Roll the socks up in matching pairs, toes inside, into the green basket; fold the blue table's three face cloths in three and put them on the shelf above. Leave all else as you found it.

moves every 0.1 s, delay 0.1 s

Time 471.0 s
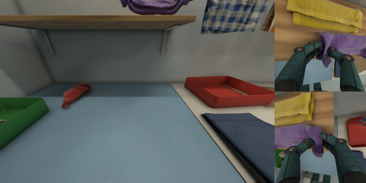C529 R544464365478589540597525499008t500479646i512504647m488505647e582427272 L488465366523589540597476499005t500519646i512497647m488496646e438431279 E500529

hold
R500500500
hold
hold
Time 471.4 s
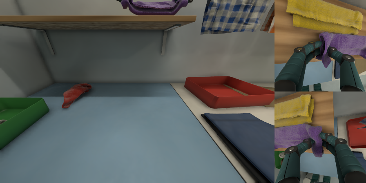C529 R544465366478589541597525499008t500479646i512504647m488505647e581428274 L488465367523589540597476499005t500519646i512497647m488496646e441432280 E500529

hold
R501501500 L500502500
R500504499 L499504500
R500507499 L499507500
R501509500 L499509500
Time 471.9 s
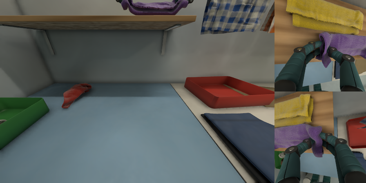C529 R544466366478589541597525499008t500479646i512504647m488505647e582429273 L488466367522589540597476499005t500519646i512497647m488496646e439433280 E500529

R501510500 L500510500
R501510500 L499510500
R501510500 L499509499
R501510499 L500509499
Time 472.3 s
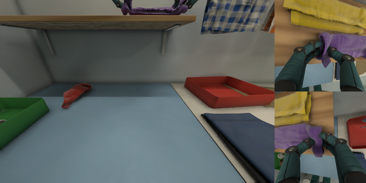C529 R544470366478589541597525499008t500479646i512504647m488505647e583430273 L488470367522589540597476499005t500519646i512497647m488496646e437434280 E500529

R500509499 L500509500
R500508499 L500508500
R500506500 L499506500
R500505500 L499505499
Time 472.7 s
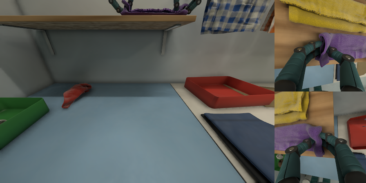C529 R544474366478588541597525499008t500479646i512504647m488505646e585431273 L488474367523589540597476499005t500519646i512497647m488496646e435435281 E500529

R500504500
hold
hold
R498500500500500498500t500508497i500497498m500498499 L502498501501500501500t500493497i500503498m500500499
R496497500501500497500t500499499i500510500m500511501 L504495501502499503500t500502499i500489500m500488501
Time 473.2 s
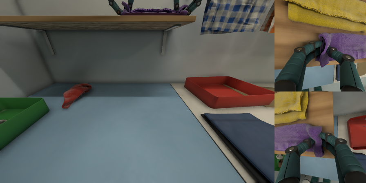C529 R544474366478588541597525499008t500479646i512503647m488504646e585431273 L488475367523589540597476499005t500519646i512497647m488497646e435435281 E500529

R497496501501500497500t500489499i500524500m500520501 L502495501501499503500t500513500i500475501m500474502
R500497501501500497500t500486500i500528500m500525500 L500497500500500503500t500516500i500471500m500473501
R502498500501500497500t500487500m500524499 L499498500t500513500m500480500
R502499499500500497500t500494500m500521499 L498498500501500502500
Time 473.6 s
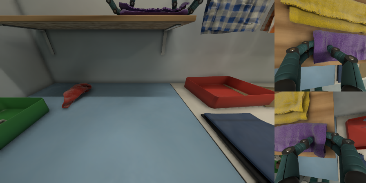C529 R544473366482589542598521499040t500468646i512527647m488524646e583429273 L488474367519589541598480499041t500531646i512473647m488473647e437434280 E500529

R503499500m500516499 L497499500500500503500
R503500500500500498500m500511500 L498499500500500503500
R503500501500500497500m500503500 L499500500500500503500
R502499500500500497500m500495501 L498500500500500503500
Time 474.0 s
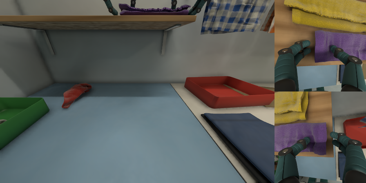C529 R545473366485589542599517499056t500464646i512534647m488542646e583429273 L487473367515589542599484499052t500535645i512466647m488467647e438433280 E500529

R502499500500500498500m500492501 L497500500500500502500
R502500500500500498500 L497500500500500502500
R502500500500500497500 L497500500500500503500
R502500500500500497500 L498500500500500503500
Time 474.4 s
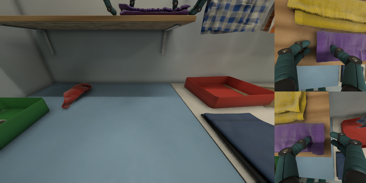C529 R546472366488590542599513499053t500464646i512534647m488535647e582428273 L486473367512590542599487499052t500535645i512466647m488466647e439433280 E500529

R503500500500500497500m500499500 L498500500500500503500
R503500500500500497500 L497500500
R503500500500500498500 L496500500500500502500
R504500500500500498500 L495500500500500503500
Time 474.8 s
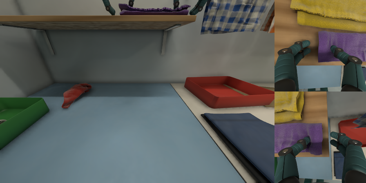C529 R548472366492590542600509499052t500464646i512534647m488534647e581428273 L484473367508590542600491499052t500535645i512466647m488466647e440433280 E500529

R504498500 L498498500
R502495500 L499495500
R501492500 L500492499
R500491499 L500491498
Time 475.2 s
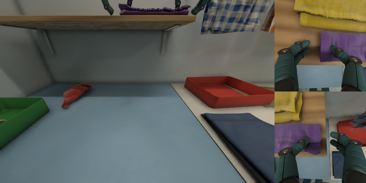C529 R549471366494590542600508499052t500464646i512534647m488534647e581427273 L483471367506590542600494499052t500535645i512466647m488466647e441432280 E500529

R499489498 L500489498
R499488498 L500488498
R500489498 L500489498
R500492498 L500492498
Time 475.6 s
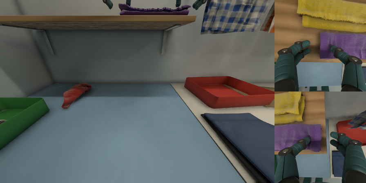C529 R549466365494591542600508499052t500464646i512534647m488534647e580426272 L483466366506590542600493499052t500535645i512466647m488466647e442430279 E500529

R500496499 L500496499
hold
hold
hold
hold
